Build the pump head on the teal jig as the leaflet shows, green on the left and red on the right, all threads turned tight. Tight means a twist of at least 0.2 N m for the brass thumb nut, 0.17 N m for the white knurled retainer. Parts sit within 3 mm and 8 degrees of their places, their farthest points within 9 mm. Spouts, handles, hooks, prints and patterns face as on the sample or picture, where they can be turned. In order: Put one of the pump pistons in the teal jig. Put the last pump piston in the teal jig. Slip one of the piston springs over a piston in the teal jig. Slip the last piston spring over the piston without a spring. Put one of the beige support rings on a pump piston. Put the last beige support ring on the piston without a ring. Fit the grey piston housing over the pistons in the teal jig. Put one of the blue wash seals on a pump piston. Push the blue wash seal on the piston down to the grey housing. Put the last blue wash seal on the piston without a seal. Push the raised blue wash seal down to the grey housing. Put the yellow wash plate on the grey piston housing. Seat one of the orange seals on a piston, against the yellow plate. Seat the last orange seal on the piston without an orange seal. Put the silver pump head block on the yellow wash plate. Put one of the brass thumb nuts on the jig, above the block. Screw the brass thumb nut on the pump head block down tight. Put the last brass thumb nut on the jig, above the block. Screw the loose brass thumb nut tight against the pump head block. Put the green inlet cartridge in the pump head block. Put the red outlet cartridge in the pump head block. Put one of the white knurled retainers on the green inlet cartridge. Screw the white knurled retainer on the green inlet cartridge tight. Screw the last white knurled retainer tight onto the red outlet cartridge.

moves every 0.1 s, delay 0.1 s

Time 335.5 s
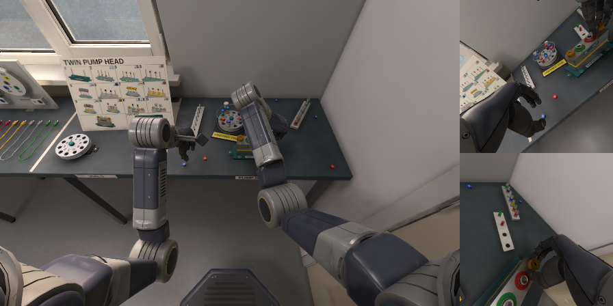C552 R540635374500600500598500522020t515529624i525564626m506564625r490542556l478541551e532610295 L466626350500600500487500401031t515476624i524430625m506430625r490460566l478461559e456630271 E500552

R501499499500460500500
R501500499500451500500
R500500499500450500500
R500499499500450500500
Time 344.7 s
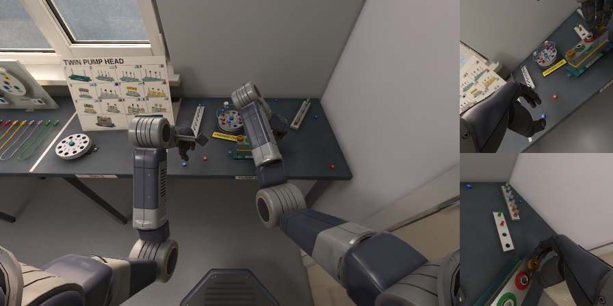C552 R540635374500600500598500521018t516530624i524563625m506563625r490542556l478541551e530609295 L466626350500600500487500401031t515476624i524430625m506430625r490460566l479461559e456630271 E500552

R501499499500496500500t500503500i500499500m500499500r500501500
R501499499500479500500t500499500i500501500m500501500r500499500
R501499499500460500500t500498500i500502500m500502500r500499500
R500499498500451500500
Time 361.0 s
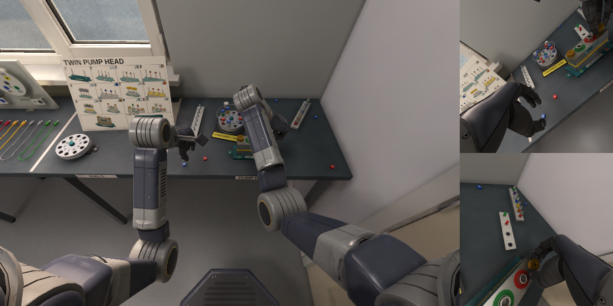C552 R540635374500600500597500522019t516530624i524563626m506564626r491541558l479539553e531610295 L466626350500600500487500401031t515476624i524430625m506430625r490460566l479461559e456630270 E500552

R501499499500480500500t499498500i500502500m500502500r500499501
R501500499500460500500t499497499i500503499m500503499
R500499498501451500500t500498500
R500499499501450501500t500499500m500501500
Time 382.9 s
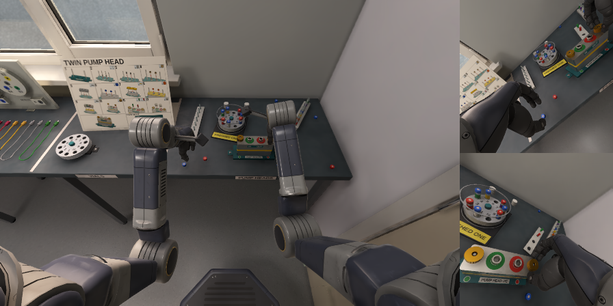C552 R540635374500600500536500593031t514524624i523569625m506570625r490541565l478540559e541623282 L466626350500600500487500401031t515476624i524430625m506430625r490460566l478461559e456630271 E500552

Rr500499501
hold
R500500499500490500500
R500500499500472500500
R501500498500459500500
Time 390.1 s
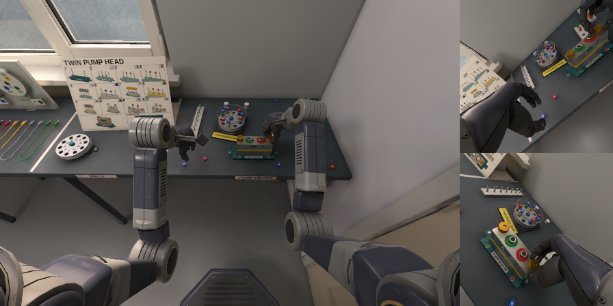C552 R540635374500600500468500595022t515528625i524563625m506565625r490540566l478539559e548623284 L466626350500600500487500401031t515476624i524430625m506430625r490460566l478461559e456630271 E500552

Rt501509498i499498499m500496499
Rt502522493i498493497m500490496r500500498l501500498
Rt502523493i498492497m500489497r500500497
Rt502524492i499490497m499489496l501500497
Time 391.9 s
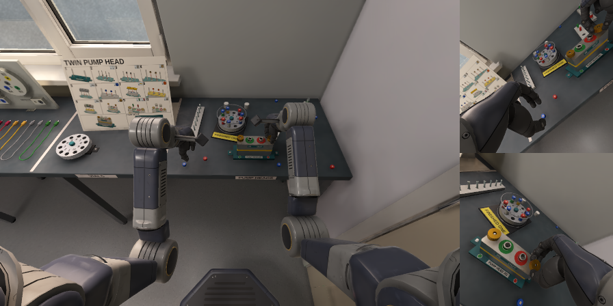C552 R539635374499600500498500600016t510531624i524559624m507564625r490542556l478542551e545624282 L466626350500600500487500401031t515476624i524430625m506430625r490460566l478461559e456630271 E500552

R503498500500512500500
R504499500500512500500t513534485
R505499499500513499500
R506499499500513499500
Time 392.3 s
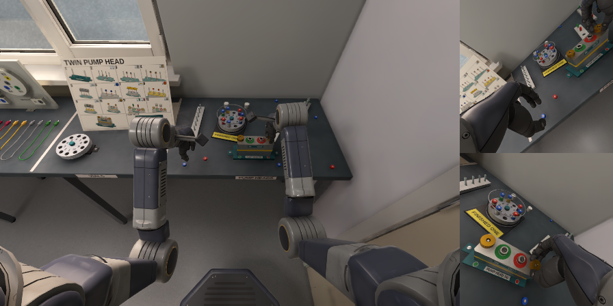C552 R539635374499600500515500599015t513531624i524558624m506565625r489543556l478542551e544624282 L466626350500600500487500401031t515476624i524430625m506430625r490460566l478461559e456630271 E500552

R507499499500513500500
R507499498500513500500t508533485i497490496m499480490
R508499498500513500500
hold
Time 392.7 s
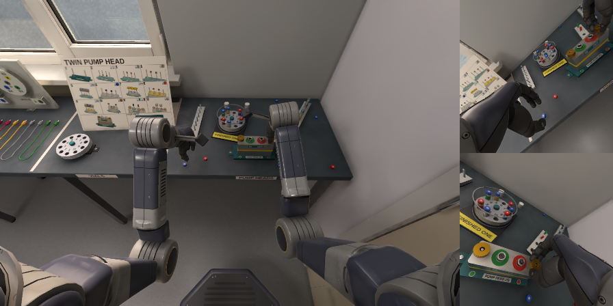C552 R539635374499600501531500595015t512532624i524558624m505565625r489543556l478542551e542624282 L466626350500600500487500401031t515476624i524430625m506430625r490460566l478461559e456630271 E500552

R508499498499504499500
Rt511532485
hold
Rt509525491i497492497m500484494
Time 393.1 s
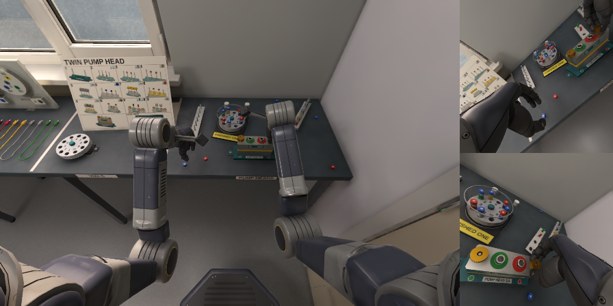C552 R539635374500600500535500594015t512532624i524558624m505565625r489543556l478542551e542623282 L466626350500600500487500401031t515476624i524430625m506430625r490460566l478461559e456630271 E500552

R507499499t503509498i499497499m500494498
R505499499t500499500i500501500m500501500
R505499499t500498500i500502500m500502500
Rt500497500i500504500m500503500
R504500499500501500500t500497500i500503500m500504500
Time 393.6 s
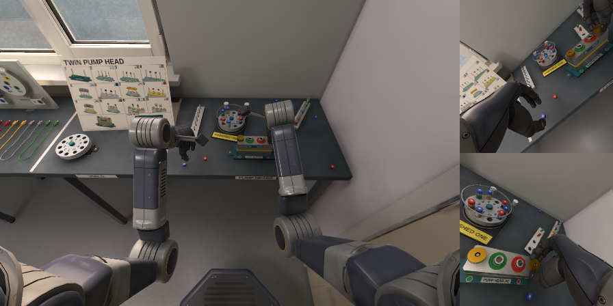C552 R540635374500600500536500593022t511528624i525562625m505568626r489543556l478542551e541623283 L466626350500600500487500401031t515476624i524430625m506430625r490460566l478461559e456630271 E500552

Rt502495500i499506500m501503500r500498504l501498502
Rt503495500i499507500m501500500r500499503l501497503
R499499499t503498500i499505500r500498507l500499504
R499499499500497500500r500500504l500499503
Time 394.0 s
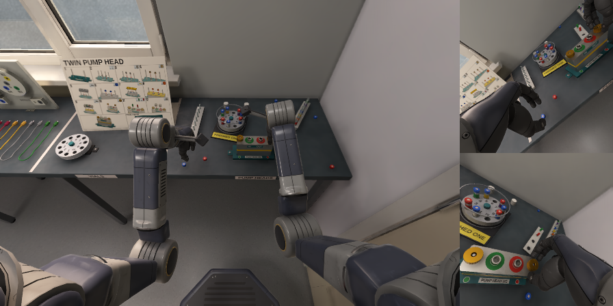C552 R540635374500600500537500593031t514523624i524569625m506569626r490541560l478539554e541623283 L466626350500600500487500401031t515476624i524430625m506430625r490460566l478461559e456630271 E500552

R499499499500480500500r500500504
R500500499500463500500r500500502l501500502
R502499499500455500500i500499501m501500500r500500502l501500502
R501499499500457501500r500500502e511496508
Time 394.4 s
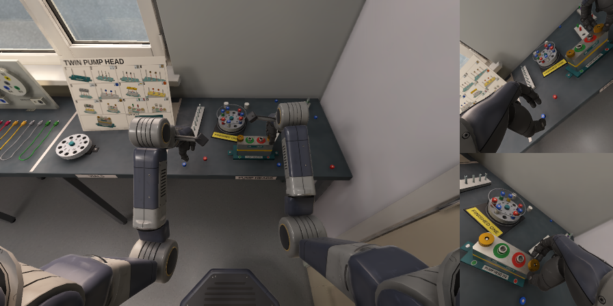C552 R540635374500600499492501600031t514524624i524570625m506569626r490541564l479539557e546624283 L466626350500600500487500401031t515476624i524430625m506430625r490460566l478461559e456630271 E500552

R500499499501473501500l500500502
R500499499501490500500r500499501
Rl500500502
hold
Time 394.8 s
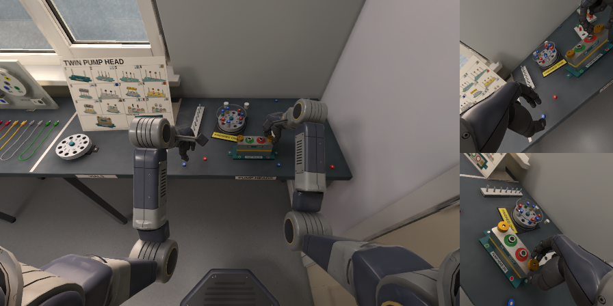C552 R540635374500600500468500595030t514524624i524569626m507569626r490540566l478539559e548623284 L466626350500600500487500401031t515476624i524430625m506430625r490460566l478461559e456630271 E500552

Rt501503501i500494500m500495500
R498499498t501504501m500494500
R497499498t500505500i500493499m500494499
Rt500506500i500493500
Rt500506500m500499500
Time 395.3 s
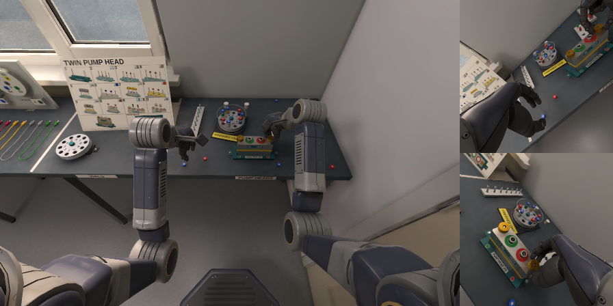C552 R539635374500600500468500595021t515528625i524563626m507564626r490540566l478539560e547623284 L466626350500600500487500401031t515476624i524430625m506430625r490460566l478461559e456630271 E500552

Rt501513496i498494498m499493497r500500499l501500499
R499500498t503524491i497489495m499487495r500500497l501500497
Rt503528488i497486494m499485493
Rt503524491i498488495m500487494r500500497l501500497
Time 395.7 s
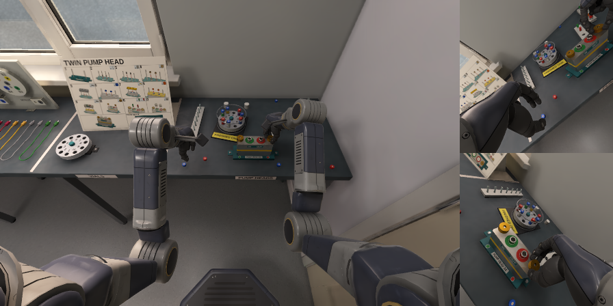C552 R539635374500600500468500595017t515530624i524561626m506564625r490540564l479539558e547623284 L466626350500600500487500401031t515476624i524430625m506430625r490460566l478461559e456630271 E500552

Rr500500497l501501497
hold
Rt503527489i497487495m500486494r500500497l500500498
Rt504530487i497485494m499485493r500501497l500500498
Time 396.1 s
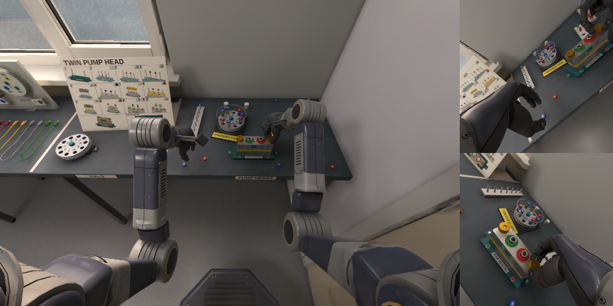C552 R539635374500600500468500595017t515530624i524561625m506563625r490540560l479540554e547623284 L466626350500600500487500401031t515476624i524430625m506430625r490460566l478461559e456630271 E500552

R499499499500501500500t504533485i497484493m499483492l500500498
R499499499500505500500r500501498l500501498
R500499499500509500500t503525490i498487495m500486494r500501498
R500499499500511500500t504524491i498488496m500487495l500501499
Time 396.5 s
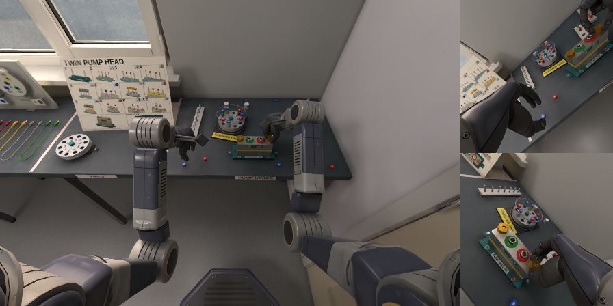C552 R539635374500600500475500597016t514531624i524561625m506563625r490541557l478540552e547623283 L466626350500600500487500401031t515476624i524430625m506430625r490460566l478461559e456630271 E500552

R500499499500512500500t504523492i498489496r500501499l500501499
R500499499500512500500t506527490i498488496m500486494r500501499
R500499499500512500500t507530488i498486495m500484493
R501499499500512500500t509533485i497485494m499482491r499501499
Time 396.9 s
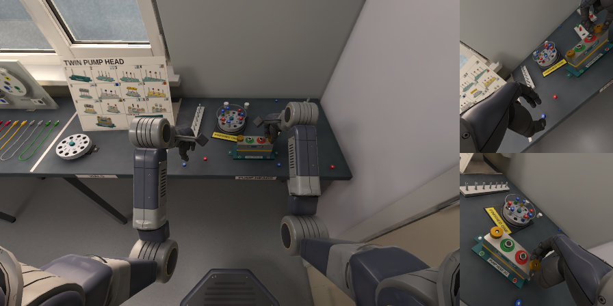C552 R539635374500600500490500599017t511530624i524560625m507564625r490542556l478541551e545624282 L466626350500600500487500401031t515476624i524430625m506430625r490460566l478461559e456630271 E500552

R501499499500512500500
R502499499500512500500t511533486m498481491
R503498499500512500500
R505499499500512499500
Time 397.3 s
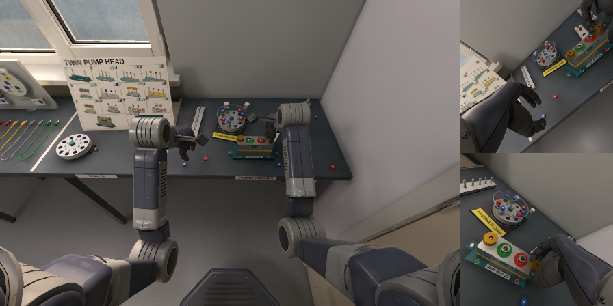C552 R539635374499600500507500600015t514532624i523558624m506565625r490543556l478541551e544624282 L466626350500600500487500401031t515476624i524430625m506430625r490460566l478461559e456630271 E500552

R506499499500512499500
R507499498500513500500
R508499498500513500500
R509499498499513499500t502527487i498489495m499478489
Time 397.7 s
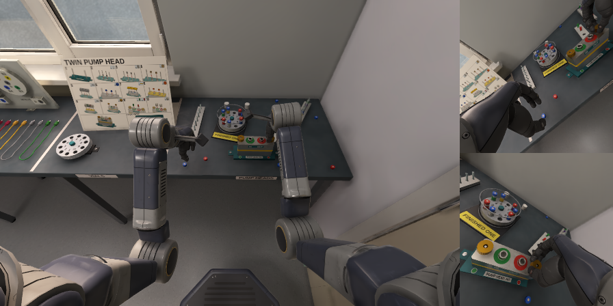C552 R539635374499600501525500597009t521537623i523556624m506565626r490543556l478541551e542624281 L466627350500600500487500401031t515476624i524430625m506430625r490460566l478461559e456630270 E500552

R510499496499513499500t498528487i498487495m499479492
R510499494t495515493m500481492
hold
Rt494514493i498487495m500480491
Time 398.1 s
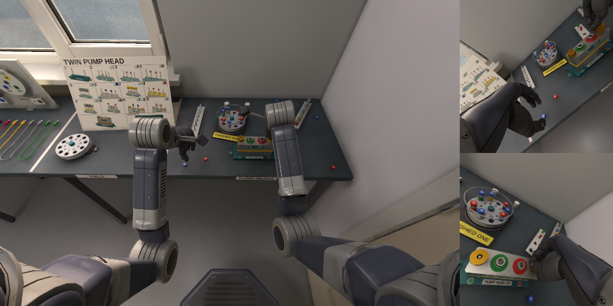C552 R539635374499600501535499594000t526550618i523555624m507563626r490543556l478541551e541623281 L466627349500600500487500401031t515476624i524430625m506430625r490460566l478461559e457630270 E500552

R509500494499502500500t494515492i497485494m498479491
hold
Rt496514492
R507500494t494506498i499490496m502486493r500499502l500499501
